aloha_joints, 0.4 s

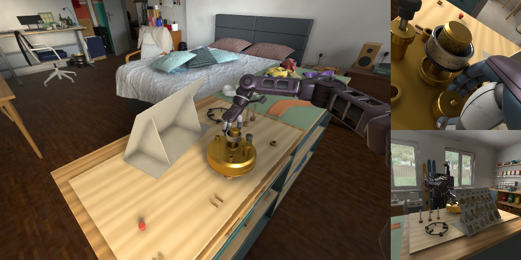R joints 65 81 -68 72 125 -76 -61, 423 -436 117, -13 11 -98, 65 76 0, 30, tips 13 19 104, 20 61 105, 5 61 105, -8 34 54, -18 33 49. Torso joints 678. Base. Camera 418 204 573, 20 -79 -58, -97 -24 -1
[1.142, 1.421, -1.191, 1.264, 2.174, -1.328, -1.073, 0.37, 0.013, 0.019, 0.104, 0.020, 0.061, 0.105, 0.005, 0.061, 0.105, -0.008, 0.034, 0.054, -0.018, 0.033, 0.049, 0.678, 0.000, 0.000, 0.000]

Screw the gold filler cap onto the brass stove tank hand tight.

[1.090, 1.541, -1.206, 1.461, 2.130, -1.057, -0.761, 0.17, 0.014, 0.033, 0.101, 0.020, 0.054, 0.104, 0.005, 0.053, 0.103, -0.008, 0.033, 0.050, -0.017, 0.033, 0.046, 0.678, 0.000, 0.000, 0.000]
